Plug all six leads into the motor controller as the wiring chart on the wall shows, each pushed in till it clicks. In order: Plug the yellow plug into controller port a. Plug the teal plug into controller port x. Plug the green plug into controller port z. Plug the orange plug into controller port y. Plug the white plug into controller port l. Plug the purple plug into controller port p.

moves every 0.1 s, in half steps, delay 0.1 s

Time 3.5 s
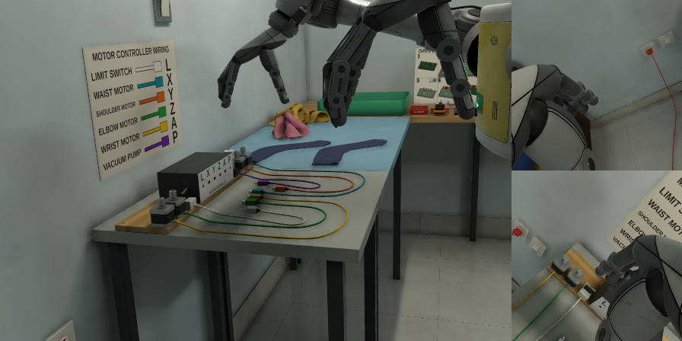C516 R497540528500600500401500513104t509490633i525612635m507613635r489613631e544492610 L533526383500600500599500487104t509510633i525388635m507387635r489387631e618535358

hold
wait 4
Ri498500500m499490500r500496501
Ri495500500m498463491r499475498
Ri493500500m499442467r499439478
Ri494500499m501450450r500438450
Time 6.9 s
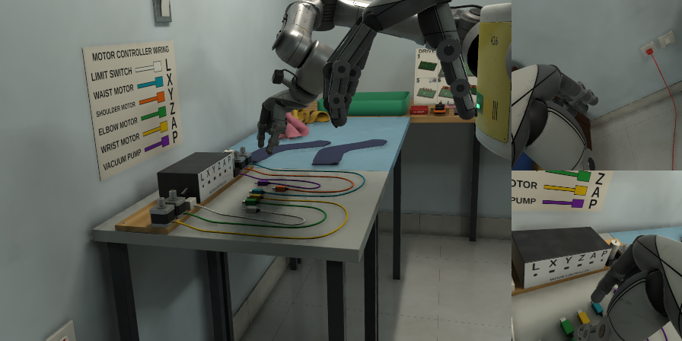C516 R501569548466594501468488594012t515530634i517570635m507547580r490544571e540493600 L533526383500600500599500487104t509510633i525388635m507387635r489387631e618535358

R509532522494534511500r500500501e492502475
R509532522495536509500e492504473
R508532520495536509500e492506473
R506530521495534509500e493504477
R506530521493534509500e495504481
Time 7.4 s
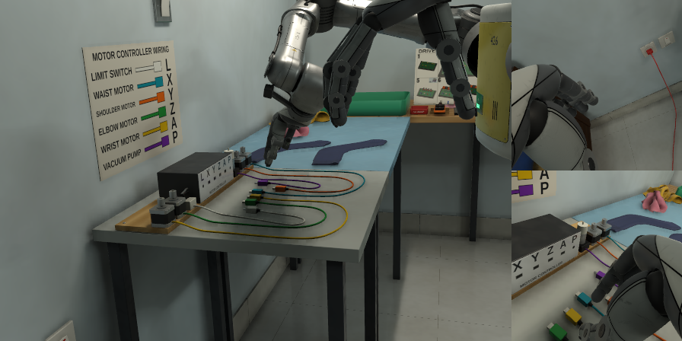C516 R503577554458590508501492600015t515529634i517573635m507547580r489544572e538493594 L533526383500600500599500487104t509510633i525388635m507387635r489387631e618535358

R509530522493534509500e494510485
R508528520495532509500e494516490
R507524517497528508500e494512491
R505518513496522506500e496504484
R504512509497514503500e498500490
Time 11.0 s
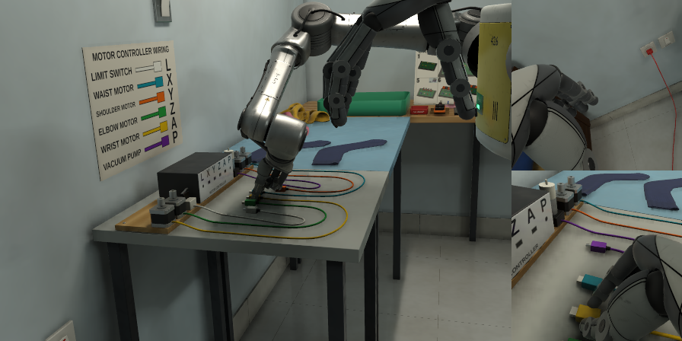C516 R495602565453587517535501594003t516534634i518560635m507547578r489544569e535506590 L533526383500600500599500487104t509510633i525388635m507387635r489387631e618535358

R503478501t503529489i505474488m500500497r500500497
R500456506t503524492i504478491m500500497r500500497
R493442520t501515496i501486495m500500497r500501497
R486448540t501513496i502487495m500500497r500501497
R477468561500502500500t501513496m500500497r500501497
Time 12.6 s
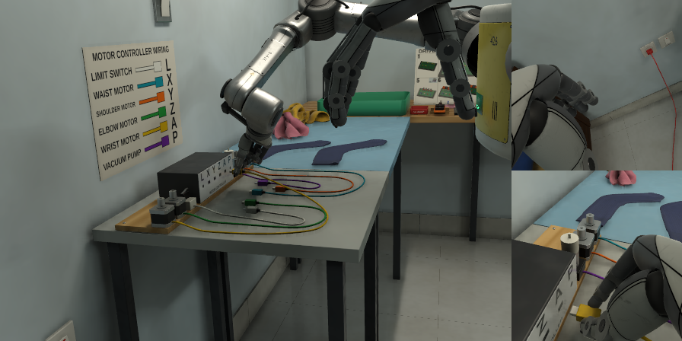C516 R484591589454587518536500593004t516535634i517561635m507548568r489546560e542498606 L533526382500600500599500487104t509510633i525388635m507387635r489387631e618535358

R490498506
R488498507
R491498506
R495498504
R495498504
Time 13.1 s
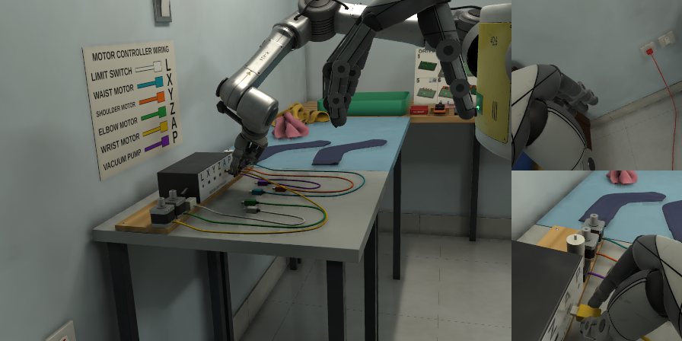C516 R482591590454587518537501593004t516535634i517561635m507548568r489546560e541498606 L533526383500600500599500487104t509510633i525388635m507387635r489387631e618535358

R493500505
R495500504
Rt501514496
R497498503t502517495i503484494
Rt502520493i503481492
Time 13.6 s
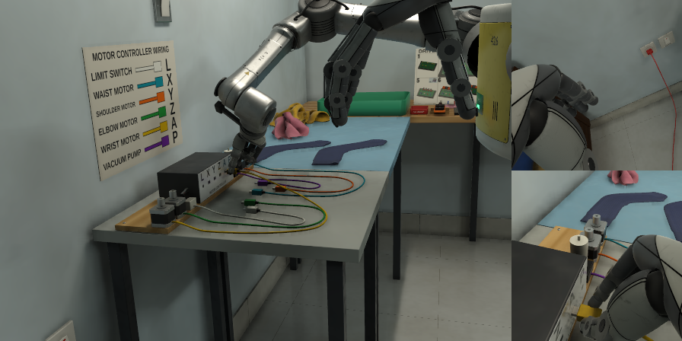C516 R481591590454587518537501593004t516535634i517562635m507548568r489546560e541499606 L533526383500600500599500487104t509510633i525388635m507387635r489387631e618535358

Rt502523492i504478491
Rt503526490i505475489
R499500503t503528489i505473487
R497500503t504533486i507468484
R493502505t504533485i507467482
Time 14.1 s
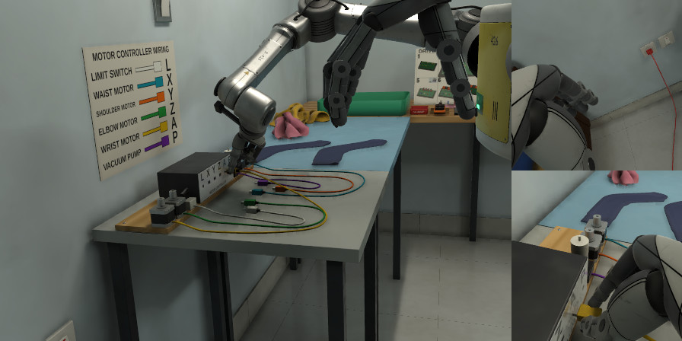C516 R480591590454587518537501593003t516536634i517561635m507548568r489546560e541499606 L533526383500600500599500487104t509510633i525388635m507387635r489387631e618535358

R488502507t504533485
R484504508t504533485
R482504509t504533485
Rt504533485
R493500505t504533485
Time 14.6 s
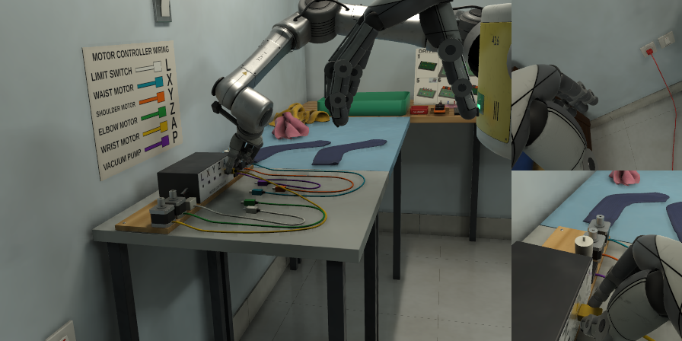C516 R479591591454587518537501593002t516536634i517561635m507548568r489546560e541500606 L533526382500600500599500487104t509510633i525388635m507387635r489387631e618535358

R497500503t504533485
R503498503t504533485
R505498502t504533485
R506498500t504534485
Rt504534485
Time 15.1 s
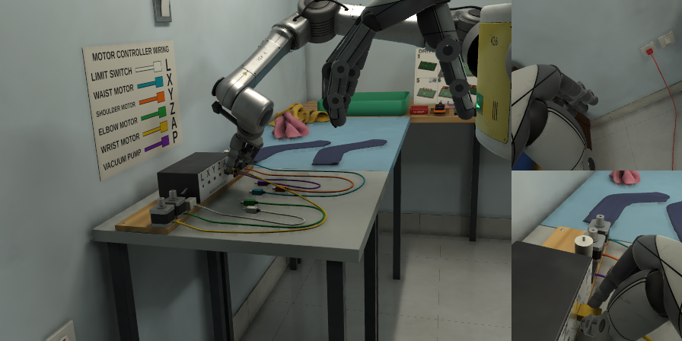C516 R479591591454587518537501593003t516536634i517561635m507548568r489546560e541499606 L533526383500600500599500487104t509510633i525388635m507387635r489387631e618535358

Rt503528488i505472486
Rt503527489i505473487
Rt504531487i506470485
Rt502519493i503481492
R501498502t500503499i500497499
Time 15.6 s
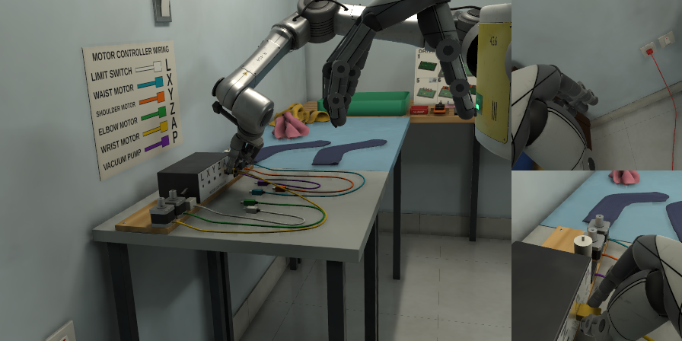C516 R479591591453587518537501593003t516536634i518562635m507548568r489546560e541499606 L533526383500600500599500487104t509510633i525388635m507387635r489387631e618535358

Rt500499500i500501500
hold
R503490501t500499500
R508474499i500500499
R520462492t499497499i499503499
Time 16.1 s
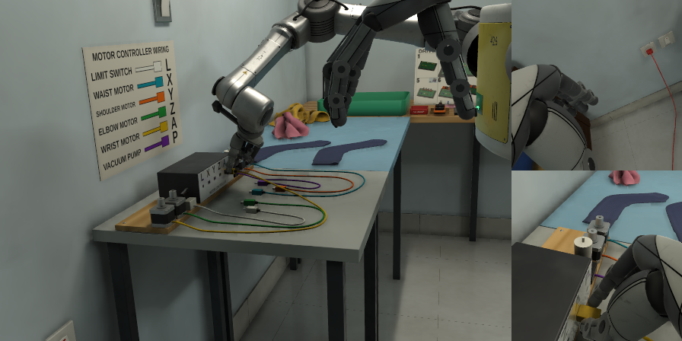C516 R479589591454587518537501593006t516534634i518563635m507548568r489546560e542497606 L533526383500600500599500487104t509510633i525388635m507387635r489387631e618535358

R542464477t499494500i499509500m500500502r500498505
R562478461t499495500m500499508r500497507e502474488
R573496450i499505500m500499505r500498508
R576510447502500499500i499502500m500499508r500499506
R572514448m500500506r500500504
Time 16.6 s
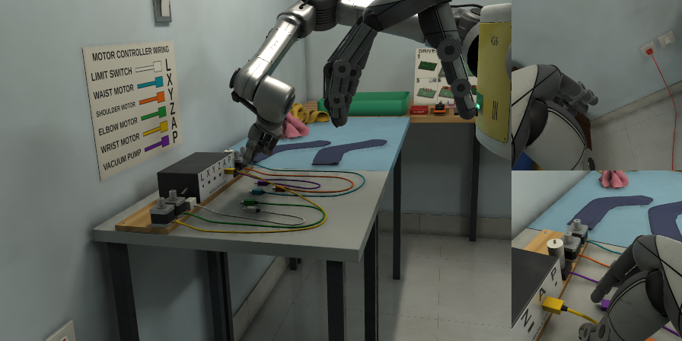C516 R493585582453586518537501593015t515528634i517572635m507547574r489543568e543492605 L533526382500600500599500487104t509510633i525388635m507387635r489387631e618535358

R562512456
R550510468499498498500r500500501
R532506479r500500501
R515502490t500501500
R506500498
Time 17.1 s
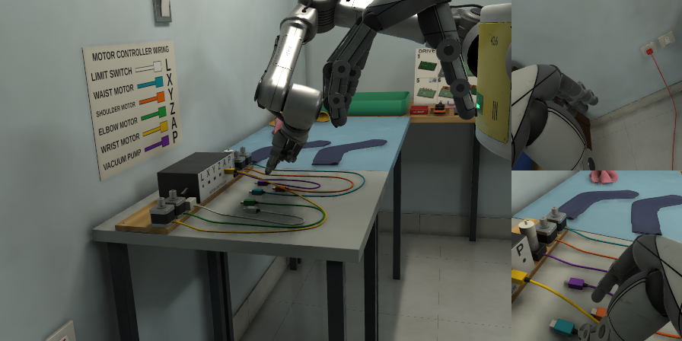C516 R505587572453586518536500593016t515528634i516573635m507547580r489543571e540493600 L533526383500600500599500487104t509510633i525388635m507387635r489387631e618535358

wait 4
R503498501
hold
hold
R490510506
R475522512
R464534517
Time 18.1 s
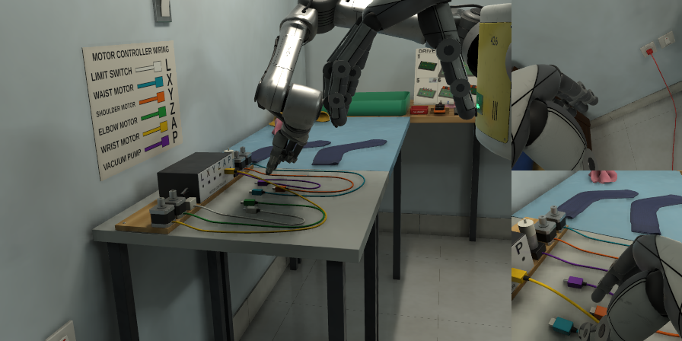C516 R504589573453587518536500593015t515529634i516573635m507547580r489543571e540495600 L533526382500600500599500487104t509510633i525388635m507387635r489387631e618535358

R460540518500502500500
R473540513
R488538507
R497532503501498502500
R501526504
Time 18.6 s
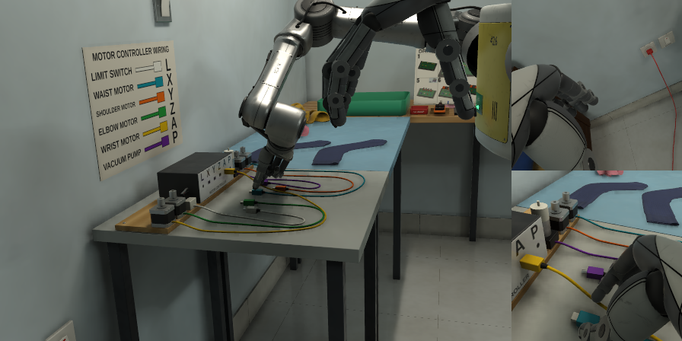C516 R496598575454587518537500593015t515529634i516573635m507547580r489543571e538502599 L533526383500600500599500487104t509510633i525388635m507387635r489387631e618535358

R503516501
hold
hold
hold
Rt500502500i499497500
Rt501503500i500496500
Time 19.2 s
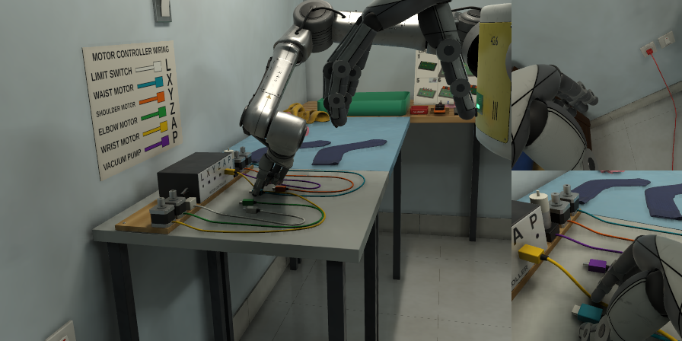C516 R496602576453586519536499593014t515529634i517573635m507547580r489543571e537505598 L533526383500600500599500487104t509510633i525388635m507387635r489387631e618535358

Rt501503500i500496500
Rt501503501i500495500
Ri500495500
Rt501503500i500494499
Rt501505500i500492500
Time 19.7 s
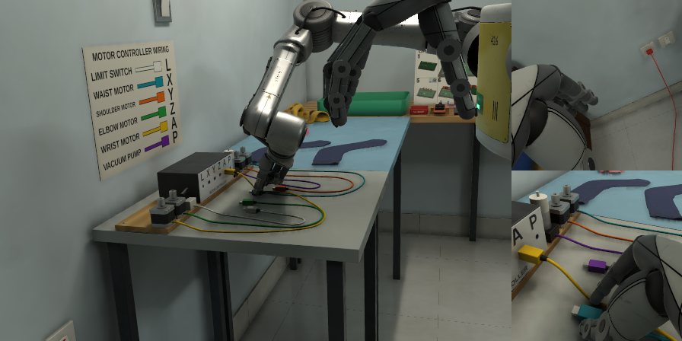C516 R496602576453586519536499593008t516534635i517569636m507547580r489543571e537504598 L533526383500600500599500487104t509510633i525388635m507387635r489387631e618535358

Rt501505500
Rt501504500i500499499
Rt501506498i501490497
Rt502517494i503479493m500500498r500500497
Rt503526490i505469488m500500496
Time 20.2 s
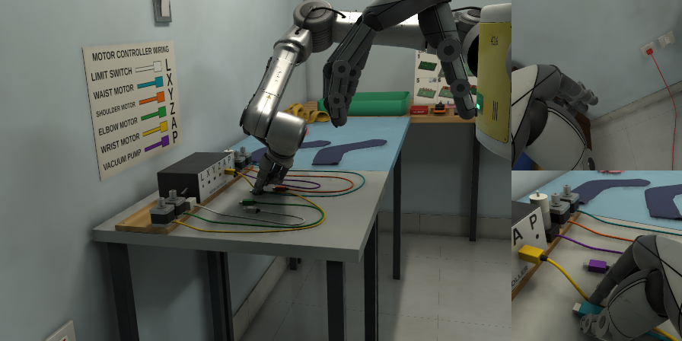C516 R496602576453586519536499593003t516538634i517566636m507547580r489543571e537505598 L533526383500600500599500487104t509510633i525388635m507387635r489387631e618535358

R502490499t503528488i505468486r500500497
R502468499t503528488m500500497r500500497
R499442498t503529488m500500497r500500497
R491420495t503528488m500500497r500500497
R472426483t503528488m500500497r500501497
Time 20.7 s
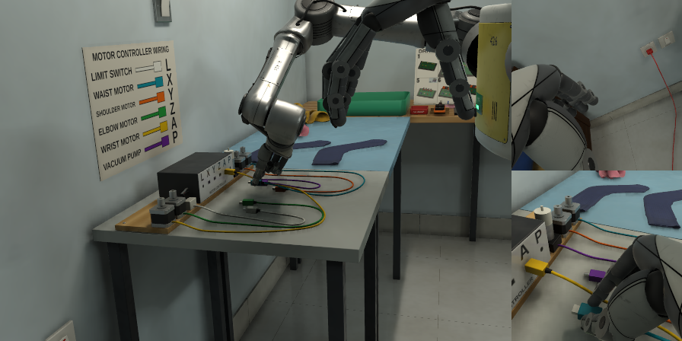C516 R496593575453587518536500593001t516538634i518564636m507548574r489543566e538500599 L533526382500600500599500487104t509510633i525388635m507387635r489387631e618535358

R443452464t503528488m500500497r500501497
R425482452500502500500t503528488m500500497r500501497
R421504452t503528488m500500497
R439518466t503528488m500501497r500501498
R466530485t503528488
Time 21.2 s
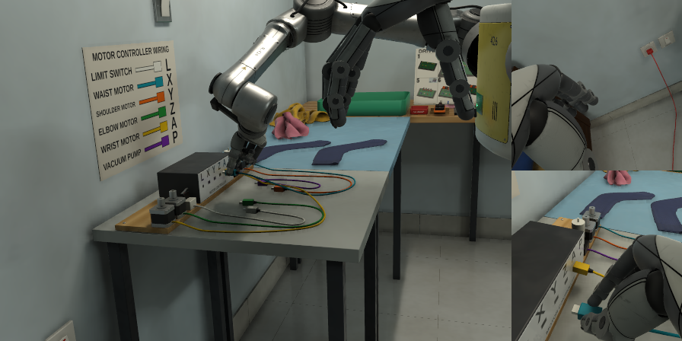C516 R478587564455587519537499593001t517538634i518564636m507548569r489545561e535500587 L533526382500600500599500487104t509510633i525388635m507387635r489387631e618535358

R487528499t503528488r500502499
R497516503t503528488
Rt503528488
R503500501t503528488
Rt503528488
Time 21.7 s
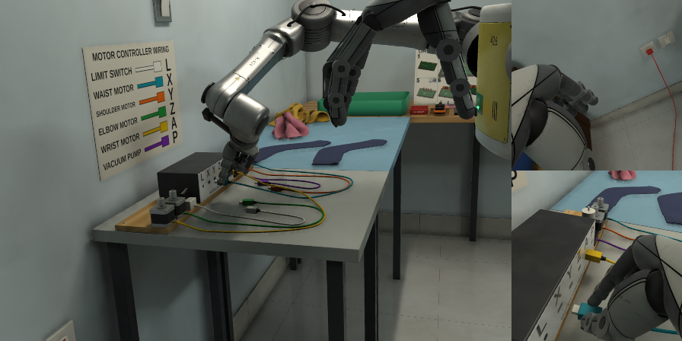C516 R476591564454587519537500593002t517538634i518564636m507549568r489547560e535503585 L533526382500600500599500487104t509510633i525388635m507387635r489387631e618535358

Rt503528488
R499498503t503528488
R490498502t503528488
R486498503t503528488
R488500503t503528488
R491498506t503528488
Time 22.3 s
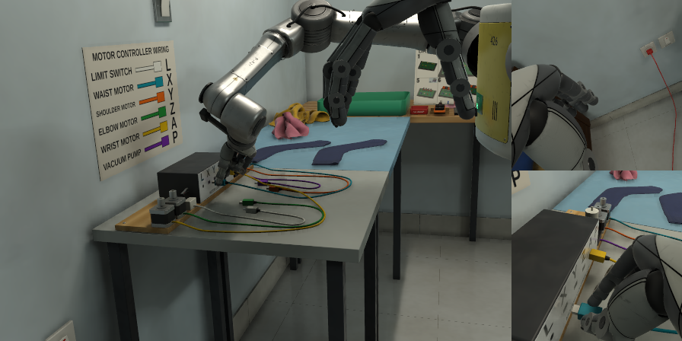C516 R474591564454587519537500593002t517538634i518564636m507549568r489547560e534504585 L533526383500600500599500487104t509510633i525388635m507387635r489387631e618535358

R493498505t503528488
R495498504t503528488
R495500504t503528488
R495498504t503528488
Rt503528488
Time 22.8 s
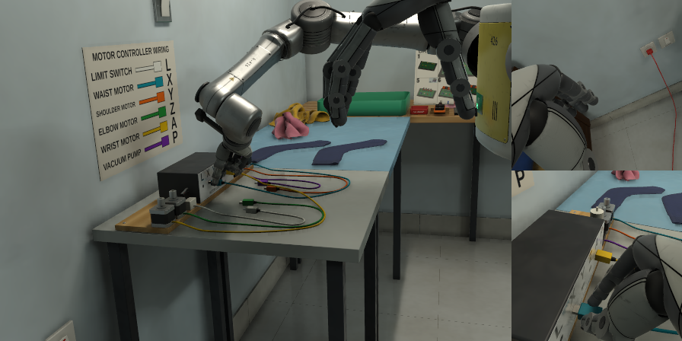C516 R471591565454587519537499593002t517538634i518564636m507549568r489547560e534505584 L533526382500600500599500487104t509510633i525388635m507387635r489387631e618535358

Rt503528488
Rt503528488
Rt503528488
R497500503t504533485i506465482
R491502506t504534484i506463481
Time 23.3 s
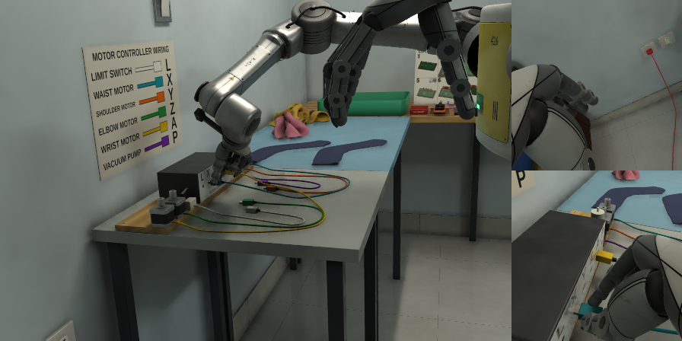C516 R471591565454587519537500593002t517538634i518564636m507549568r489547560e534505584 L533526382500600500599500487104t509510633i525388635m507387635r489387631e618535358

R488504507t504534484
R484504508501500502500t504534484
R484504508t504534484
R487504510t504534484
R494502507t503533484
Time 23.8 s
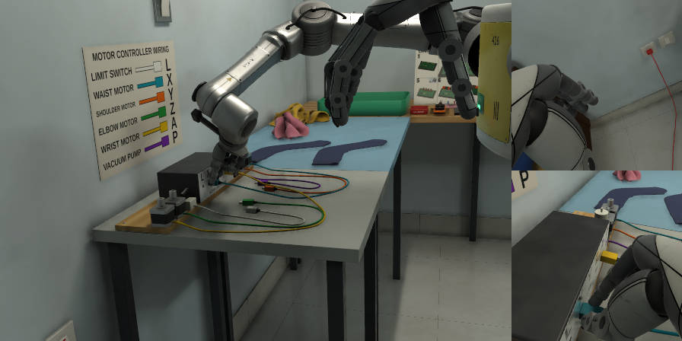C516 R469591566454587519537499593001t517539634i517564636m507549568r489547560e534506583 L533526382500600500599500487104t509510633i525388635m507387635r489387631e618535358

R500500504t503533484
R503500503t503534484
R507498502t503534484
R506498500t504534484
Rt504534484
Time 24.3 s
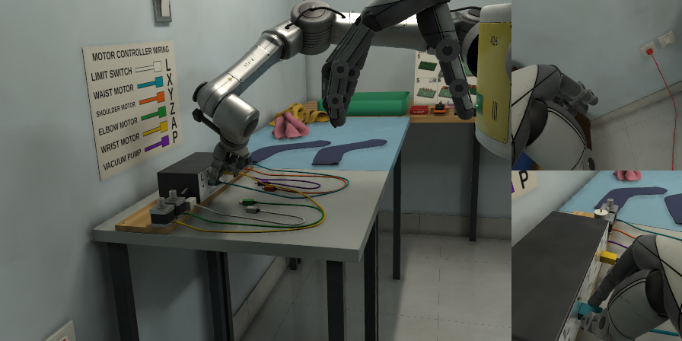C516 R470591566453586519537499593001t517538634i517563636m507549568r489547560e534505584 L533526383500600500599500487104t509510633i525388635m507387635r489387631e618535358

Rt504534484
Rt504534484
Rt504534484
Rt501518494i503480493
R501498502t500499500i500499500
Ri500501500
hold
R504490500t500500499i500500499
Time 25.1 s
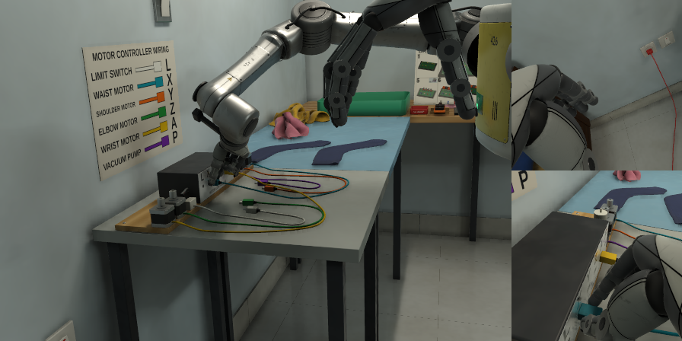C516 R470591566453586519537499593005t516536634i518566637m507549568r489547560e534505584 L533526383500600500599500487104t509510633i525388635m507387635r489387631e618535358

R510470498i500500499
R529460493t499496499i499504499m500500501
R555466482500498500500t499493500i499507499m500501504r500498505
R578484474499496498500t499493501i499507500m500500505
R590500467499494498500m500499504r500499506e503478497
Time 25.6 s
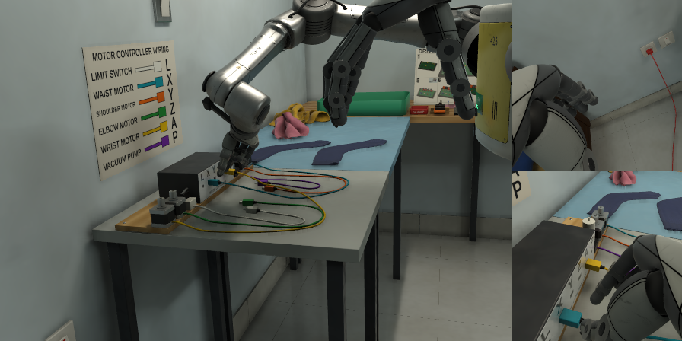C516 R480584562453586518535500594014t515530634i517572635m507549571r489545564e536498587 L533526382500600500599500487104t509510633i525388635m507387635r489387631e618535358

R592512466499494498500i500501500m499498507r500499506
R586514468500494500500r500499505
R573512473499496498500m500500505
R555508481499498498500r500499502
R534506489501498497500m500500502
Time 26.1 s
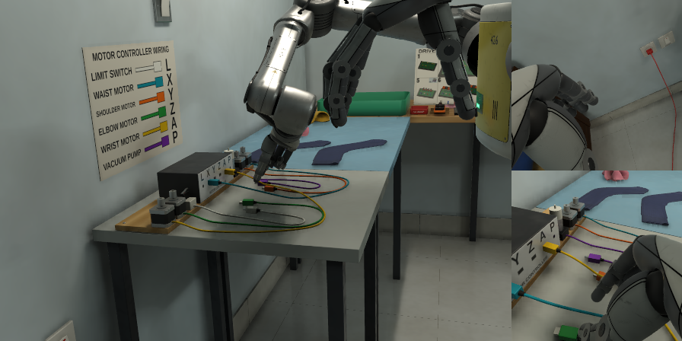C516 R499587554452586515530500595015t515528634i517573635m507547579r489544570e536495585 L533526382500600500599500487104t509510633i525388635m507387635r489387631e618535358

R517504495
hold
hold
hold
R479502506498494501500
R457508511498486501500
